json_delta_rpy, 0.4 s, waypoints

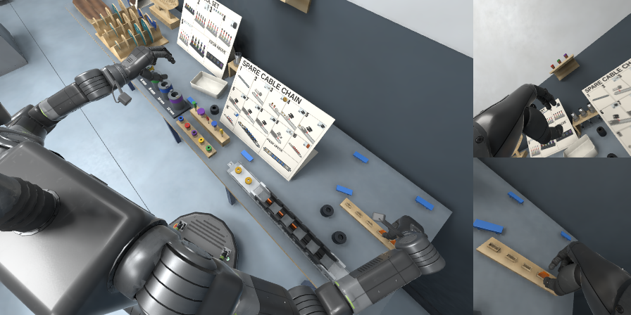R 406 -664 59, 0 0 -100, 94 -35 0, 8, tips 15 30 125, 15 63 126, 6 44 74, -10 40 66, -21 39 59. L 469 198 330, 68 -19 -71, -68 19 -71, 41, tips 15 -19 124, 24 -75 125, 6 -74 125, -10 -40 66, -22 -39 59. Base. Camera 73 -308 817, 39 25 -88, 49 -87 -3

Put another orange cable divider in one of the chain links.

{"right": {"position": {"x": 0.1, "y": 0.7, "z": -15.8}, "rotation": {"roll": -0.1, "pitch": 0.0, "yaw": 0.5}, "grip": 0.10, "thumb": {"thumb_x": 0.1, "thumb_y": -1.4, "thumb_z": 0.0}, "index": {"index_x": -0.5, "index_y": 1.3, "index_z": 0.0}, "middle": {"middle_x": -0.1, "middle_y": 0.4, "middle_z": -0.1}, "ring": {"ring_x": 0.0, "ring_y": -0.1, "ring_z": 0.0}, "little": {"little_x": 0.5, "little_y": 0.0, "little_z": -0.7}}, "left": {"position": {"x": -0.5, "y": 0.8, "z": 0.0}, "rotation": {"roll": -0.1, "pitch": 0.0, "yaw": 0.0}, "grip": 0.43, "thumb": {"thumb_x": 0.2, "thumb_y": 0.5, "thumb_z": -0.1}, "middle": {"middle_x": -0.2, "middle_y": -0.8, "middle_z": 0.0}, "ring": {"ring_x": -0.2, "ring_y": 0.0, "ring_z": -0.9}, "little": {"little_x": 0.1, "little_y": -0.1, "little_z": 0.1}}, "base": {"forward": 0.0, "left": 0.3, "turn_left": 0.0}}
